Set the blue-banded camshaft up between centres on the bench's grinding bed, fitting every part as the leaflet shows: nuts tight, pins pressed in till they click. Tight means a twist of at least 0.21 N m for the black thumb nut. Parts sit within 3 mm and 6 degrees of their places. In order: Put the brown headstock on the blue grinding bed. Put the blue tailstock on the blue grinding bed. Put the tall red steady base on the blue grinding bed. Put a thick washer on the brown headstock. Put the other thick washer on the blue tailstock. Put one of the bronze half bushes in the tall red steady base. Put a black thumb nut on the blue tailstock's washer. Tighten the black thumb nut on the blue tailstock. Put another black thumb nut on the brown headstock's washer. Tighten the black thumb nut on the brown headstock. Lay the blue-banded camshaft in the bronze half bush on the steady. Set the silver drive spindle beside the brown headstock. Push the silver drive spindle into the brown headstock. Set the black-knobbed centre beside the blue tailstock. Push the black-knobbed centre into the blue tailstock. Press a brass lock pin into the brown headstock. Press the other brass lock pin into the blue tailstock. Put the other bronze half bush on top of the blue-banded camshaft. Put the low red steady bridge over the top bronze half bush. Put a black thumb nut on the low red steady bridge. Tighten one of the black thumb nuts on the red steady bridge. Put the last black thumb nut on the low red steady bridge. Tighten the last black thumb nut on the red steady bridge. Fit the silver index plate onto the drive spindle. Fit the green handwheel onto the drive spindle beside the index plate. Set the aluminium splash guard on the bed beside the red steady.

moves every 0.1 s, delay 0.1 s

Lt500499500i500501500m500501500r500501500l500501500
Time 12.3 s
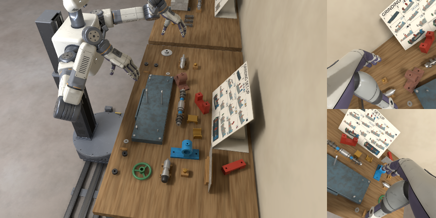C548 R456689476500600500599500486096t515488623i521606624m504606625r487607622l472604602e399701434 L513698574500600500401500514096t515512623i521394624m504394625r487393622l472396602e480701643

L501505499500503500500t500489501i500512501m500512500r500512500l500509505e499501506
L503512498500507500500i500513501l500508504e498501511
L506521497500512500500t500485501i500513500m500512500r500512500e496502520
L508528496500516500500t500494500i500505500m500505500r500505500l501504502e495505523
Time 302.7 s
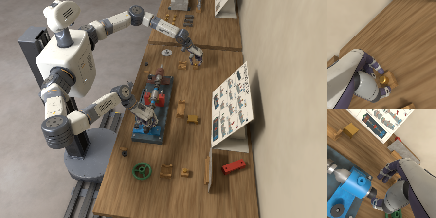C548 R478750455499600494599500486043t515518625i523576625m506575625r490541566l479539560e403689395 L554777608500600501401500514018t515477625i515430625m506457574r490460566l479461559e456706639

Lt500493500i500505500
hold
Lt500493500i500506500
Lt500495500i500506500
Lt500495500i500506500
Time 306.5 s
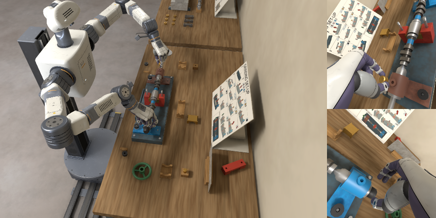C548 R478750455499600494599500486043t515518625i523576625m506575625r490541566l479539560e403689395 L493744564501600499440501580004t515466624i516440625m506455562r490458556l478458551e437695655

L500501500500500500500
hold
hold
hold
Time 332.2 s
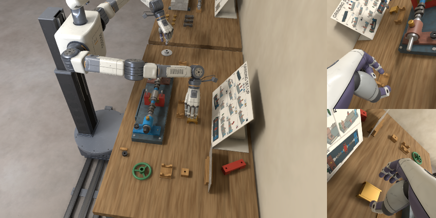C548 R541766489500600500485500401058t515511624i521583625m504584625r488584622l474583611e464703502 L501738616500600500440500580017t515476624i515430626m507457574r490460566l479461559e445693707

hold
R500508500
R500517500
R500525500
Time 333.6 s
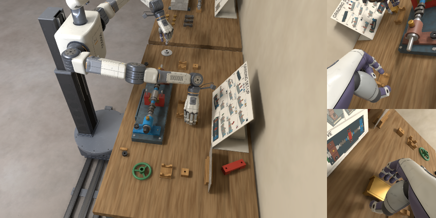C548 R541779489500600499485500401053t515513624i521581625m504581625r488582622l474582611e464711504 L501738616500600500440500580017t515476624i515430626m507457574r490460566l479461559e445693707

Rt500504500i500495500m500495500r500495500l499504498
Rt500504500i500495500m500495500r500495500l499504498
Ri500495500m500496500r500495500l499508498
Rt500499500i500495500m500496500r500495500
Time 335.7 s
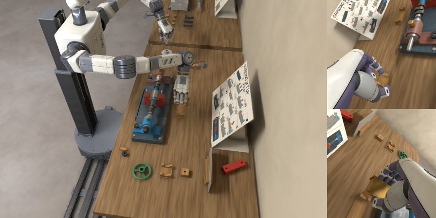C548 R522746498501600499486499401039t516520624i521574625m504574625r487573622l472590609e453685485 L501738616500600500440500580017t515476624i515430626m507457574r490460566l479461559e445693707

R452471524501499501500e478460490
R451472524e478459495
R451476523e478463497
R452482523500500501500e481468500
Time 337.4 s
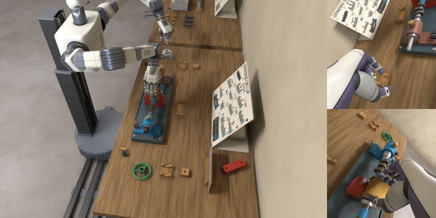C548 R487750515501600500487500401039t515520624i521573625m504574625r487573622l472590609e444671480 L501738616500600500440500580017t515476624i515430626m507457574r490460566l479461559e445693707

R498504498504500496500
R498505498504500495500
R499503497505499494500
R499501497506499494500
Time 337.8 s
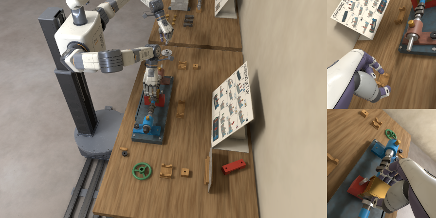C548 R487752514507600505487506401039t515520624i521573625m504574625r487573622l472590609e442672476 L501738616500600500440500580017t515476624i515430626m507457574r490460566l479461559e445693707

R499500498
R499501499
R498501500
R496500501
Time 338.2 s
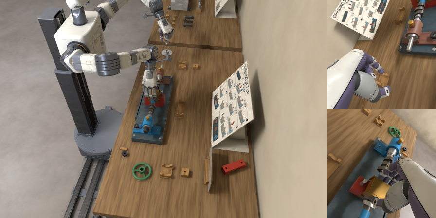C548 R487752513510599509488510401039t515520624i521573625m504574625r487574622l472590609e440673473 L501738616500600500440500580017t515476624i515430626m507457574r490460566l479461559e445693707

R497500500501500502500
R500499500501501504500
R501501500501501506500
R502501501500500506500
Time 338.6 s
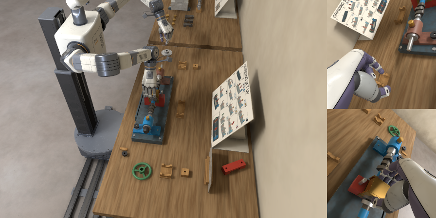C548 R486753513506599510487510401039t515520624i521573625m504574625r487574622l472590609e440673474 L501738616500600500440500580017t515476624i515430626m507457574r490460566l479461559e445693707

R502501502
R502500504
R502499504498500500500
R502499504495500501500
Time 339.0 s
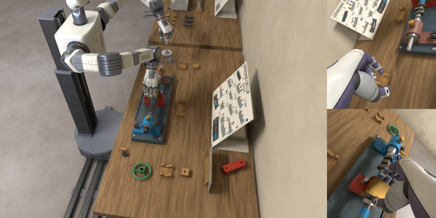C548 R487753514502600509487509401039t515520624i521574625m504574625r487574622l472590609e442674475 L501738616500600500440500580017t515476624i515430626m507457574r490460566l479461559e445693707

R501500504493500501500e510494517
R501501504492500501500t501519496i499489498r501497500
hold
R500501500
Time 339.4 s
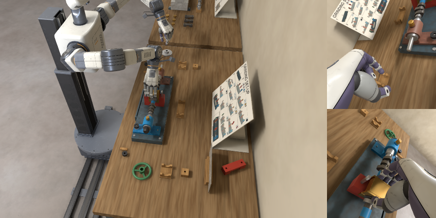C548 R487754515501600500487500401039t515520624i521574626m504574625r488574622l472590609e446672481 L501738616500600500440500580017t515476624i515430626m507457574r490460566l479461559e445693707

R500501499
R500501499
R500500500
hold
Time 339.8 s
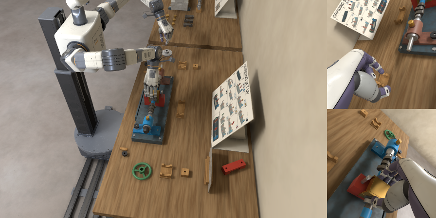C548 R487754515501600500487500401039t515520624i521574626m504574625r488574622l472590609e446672481 L501738616500600500440500580017t515476624i515430626m507457574r490460566l479461559e445693707

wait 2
R500500500t501510498i500494499m500497499r500498500
Rt500501500i500500501m500499500r500499500
Rt500498500i500502500m500502500r500502500l500502499
Rt500496500i500504500m500505500r500505500l500504498
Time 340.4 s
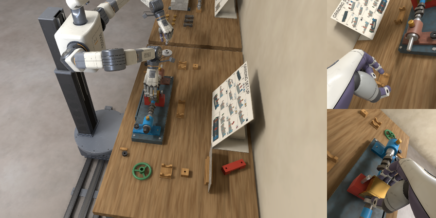C548 R487754515501600500487500401041t515519624i521575626m504574625r488574622l472590609e446672481 L501738616500600500440500580017t515476624i515430626m507457574r490460566l479461559e445693707

Rt500492500i500508499m500509500r500509500l500507497
Rm500509500l499505498
Rt500496500i500504500m500508500l499501500
Rl500497501
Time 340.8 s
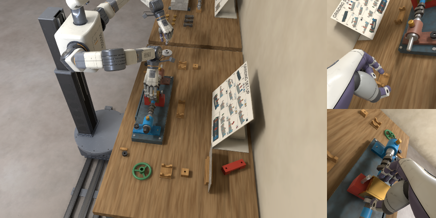C548 R487754515501600500487500401056t515512624i521583625m504583625r488583622l473592608e446672481 L501738616500600500440500580017t515476624i515430626m507457574r490460566l479461559e445693707

Rm500501500l499498501
Rm500497500l499497500
R500496500
R500490500
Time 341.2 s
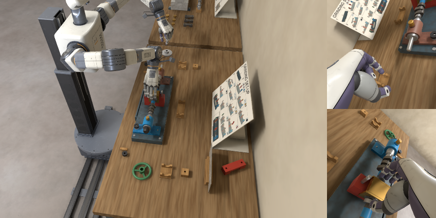C548 R487754515501600500487500401057t515511624i521583626m504584625r488583622l472588609e445672481 L501738616500600500440500580017t515476624i515430626m507457574r490460566l479461559e445693707

R500485500m500499500l501497500
R500485500
R500489500
R500494500
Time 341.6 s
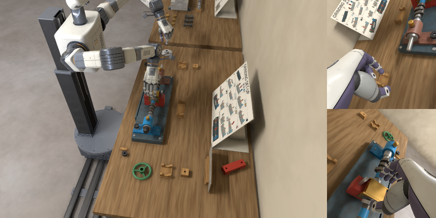C548 R487749515501600500487500401057t515511624i521583626m504583625r488583622l473585609e444670480 L501738616500600500440500580017t515476624i515430626m507457574r490460566l479461559e445693707

hold
hold
hold
Lt500504501i500495501m499500504
Lt500515502i502483502m499496521
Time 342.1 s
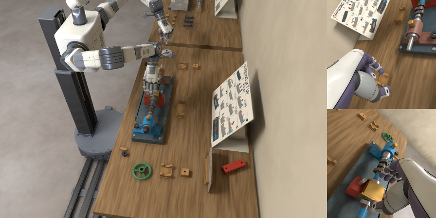C548 R487748515501600500487500401056t515511624i521583626m504583625r488583622l473585609e444670480 L501738616500600500440500580018t515477625i515429626m506457575r490460566l479461559e445693707

Lt500527501i505473501m498475542
Lt500530498i507472498m499451545
Lt500522496i506481496m501443527
Lm502464508
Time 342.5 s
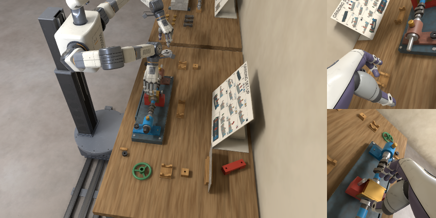C548 R487748515501600500487500401056t515511624i521583626m504583625r488583622l473585609e444670480 L501738616500600500440500580087t515508624i522398626m505413626r490460566l479461559e445693707

Lm502481500
Li501496499
Lm500496500
R500499500
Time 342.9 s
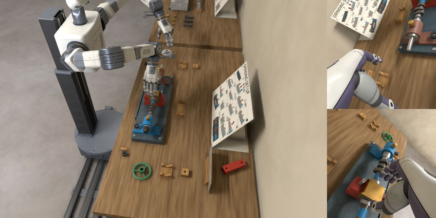C548 R487748515501600500487500401056t515511624i521583626m504583625r488583622l473585609e444670480 L501738616500600500440500580096t515512623i523396625m507394626r490460566l479461559e445693707

R500493500
R500487500
R500488500
hold
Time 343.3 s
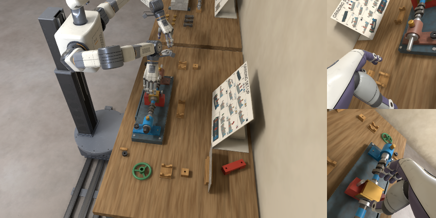C548 R487745515501600500487500401056t515511624i521583626m504583625r488583622l473585609e443668480 L501738616500600500440500580096t515512623i524395625m506394625r490460566l479461559e445693707

hold
hold
hold
R500500500 B500497497
B500492490
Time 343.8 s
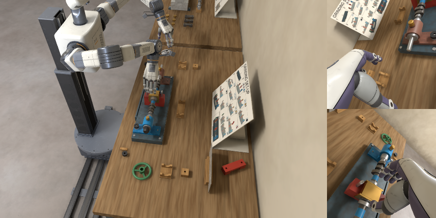C548 R487745514501600500487500401056t515511624i521583626m504583625r488583622l473585609e442668480 L501738616500600500440500580096t515512623i524395625m506394625r490460566l479461559e445693706

B500484481
B501476471
B501467462
B501460453
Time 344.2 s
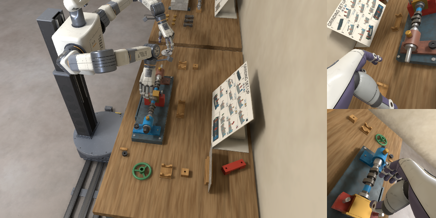C548 R481744497501600500479500402056t515511624i521583626m504583625r488583622l473585609e433668466 L502738597500600500446500584096t515512623i524395625m506394625r490460566l479461559e453693691

B503453445
B507447439
B510440432
B512436427
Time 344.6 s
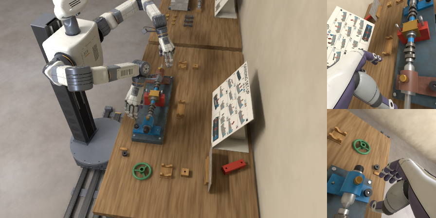C548 R463744459501600499463500407056t515511624i521583626m504583625r488583622l473585609e411668435 L501738554500600500461500592096t515512623i524395625m506394625r490460566l479461559e469693654

B516433424
B522431421
B526430419
B530431418
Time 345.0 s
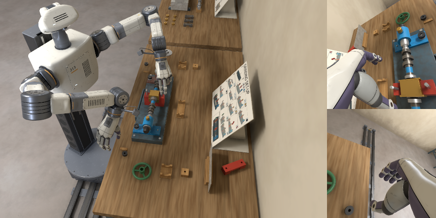C548 R435744411501600499443500418056t515511624i521583626m504583625r488583622l473585609e379668400 L493738495500600500483500599096t515512623i524395625m506394625r490460566l479461559e484693601

B534434419
B536438421
B537444425
B539449428
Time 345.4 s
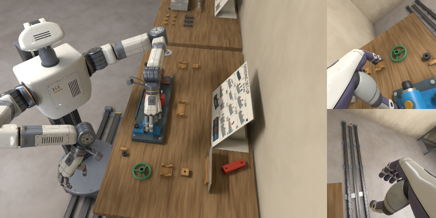C548 R407745372501600500428501431056t515511624i521583626m504583625r488583622l473585609e354668377 L481738443500600501503499600096t515512623i524395625m506394625r490460566l479461559e492693556

B537455434
B535462441
B532469448
B528475455
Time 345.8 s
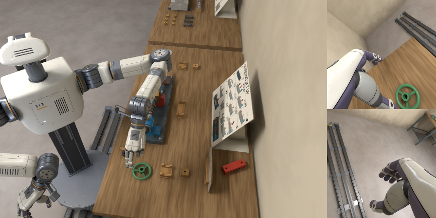C548 R377745340501600499415501447056t515511624i521583626m504583625r488583622l473585609e322668353 L464738395500600501523499597096t515512623i524395625m506394625r490460566l479461559e497693496

B522481465
B518486473
B511491483
B505496492
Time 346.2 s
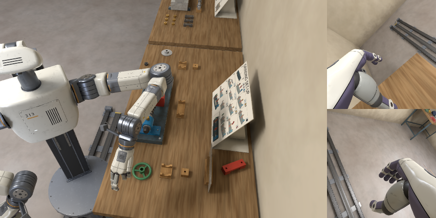C548 R364745329501600499411500454056t515511624i521583626m504583625r488583622l473585609e310668346 L455738376500600501531499595096t515512623i524395625m506394625r490460566l479461559e497693474

hold
hold
hold
hold
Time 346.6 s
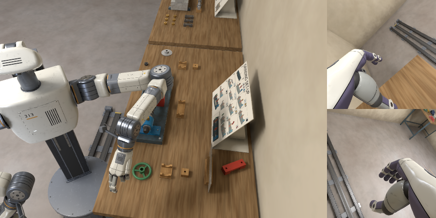C548 R364744330501600499411500454056t515511624i521583626m504583625r488583622l473585609e310668346 L456738377500600500531500595096t515512623i524395625m506394625r490460566l479461559e497693474

hold
hold
hold
L512501504500498499500t500487502i500508501m500507500
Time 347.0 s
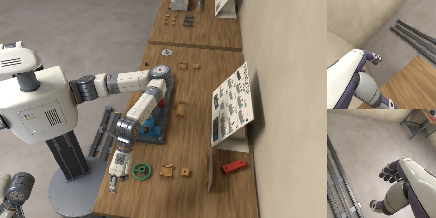C548 R364745329501600499411500454056t515511624i521583626m504583625r488583622l473585609e310668346 L455738376500600500531500595096t515512623i524395625m506394625r490460566l479461559e497693474

L525503507500496499500t500482502i500513501m500512500
L540505511500494498500t500484501m500512500
L548507514500493497500t500488500m500512500
L555507515500492497500t500489500i500506499m500512500
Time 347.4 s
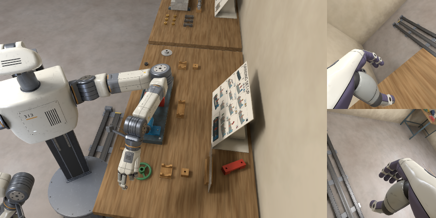C548 R364745329501600499411500454056t515511624i521583626m504583625r488583622l473585609e310668346 L469740380503600500524499597071t515494624i523408626m506408625r490460566l479461559e497697482

L556507515500491497500t500492500i500510500m500512500
L556507516500491497500i500511500m500505500
L556508516500491496500i500504500m500505500
L556508516500491496500t500502500i500499500m500501500
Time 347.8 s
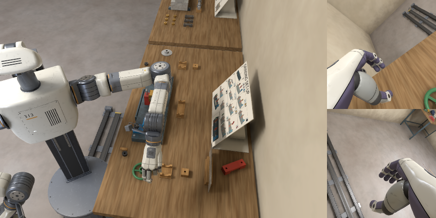C548 R364745329501600499411500454056t515511624i521583626m504583625r488583622l473585609e310668346 L491742386506600501513499599052t515486624i523419626m506418625r490460566l479461559e496701491

L557508516501491496500t501494499i500502499m500504499r500500499l500500499e496501513
L556507515501492496500t500501500i500500499m500501500r501500500l500501500
L557507515500491496500t500492499i500505499m500505499r500500499l500500499
L556508516500491496500t500502500i500501500m500500501r500500501l500500501
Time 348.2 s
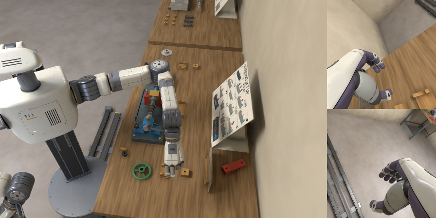C548 R364745329501600499411500454056t515511624i521583626m504583625r488583622l473585609e310668346 L513745392511599502501498600048t515484624i523420625m506421625r490460565l479461559e495702495

L557508516500491496500m500499500
L557507516500492496500
L557508516500491497500
L556507515500491497500
